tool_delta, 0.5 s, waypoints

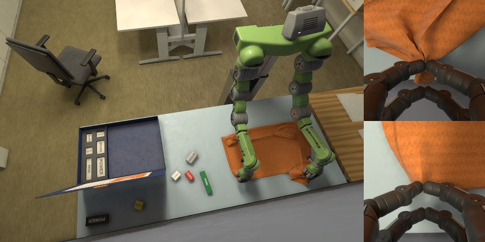R 453 1405 213, 4 98 -22, 98 0 18, 0, tips 18 -8 144, 18 6 144, -18 5 143, -18 -4 143. L 912 1386 228, 6 94 -34, 98 0 18, 0, tips 19 8 145, 18 -6 144, -18 -4 143, -18 5 143. Base. Camera 1459, 2 91 42, 100 -2 0

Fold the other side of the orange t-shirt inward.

R500500500t500524486i500467477m500468478r500531478 L508501476500500500500t500475484i500535475m500533477r500467476 B500500500
